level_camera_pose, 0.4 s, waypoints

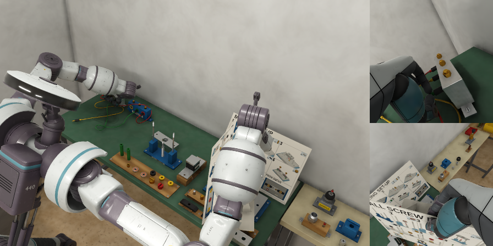R 275 866 960, -35 75 56, 86 50 -12, 0, tips 21 49 153, 29 65 153, 6 67 154. L -376 1314 1768, -20 97 16, 81 26 -53, 0, tips 25 -46 130, 27 -71 132, 9 -54 88. Base. Camera 2150, 4 63 77, 100 -6 0
R569716490465575556586550488000t500500500i500500500m500500500 L406829692480597516581526447000t500500500i500500500m500500500 B500500500

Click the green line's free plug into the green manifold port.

R569716490465575556586549488000t505543477i499474486m500485492 L406829692480597516581525448000t499499503i500501503m500500505 B500500499
